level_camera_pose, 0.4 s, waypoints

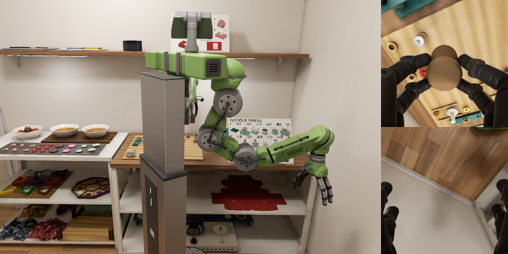R 520 596 985, 0 100 0, -51 0 86, 126, tips 18 -74 147, 18 74 147, -18 74 147, -18 -74 147. L 15 498 1852, -1 100 -1, -40 -1 -92, 32, tips 18 24 146, 18 -24 146, -18 -24 146, -18 24 146. Base. Camera 1522, 0 30 95, 100 -1 0
R630649496500600500449500586126t500500500i500500500m500500500r500500500 L504625713499600499460499408032t500500500i500500500m500500500r500500500 B500500500

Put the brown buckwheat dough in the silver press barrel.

L533604729500600500461500408017t500497499i500504499m500504499r500496499
